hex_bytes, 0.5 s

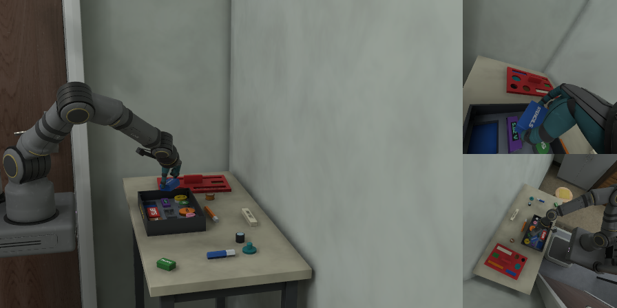R -191 607 1791, -18 95 25, 49 -13 86, 35, tips 13 5 105, 13 69 105, 5 38 53. Base. Camera 703, 0 28 96, 100 -1 0

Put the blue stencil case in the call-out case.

9A36C896AA678E21E7C10800800800800800800800800800800800800
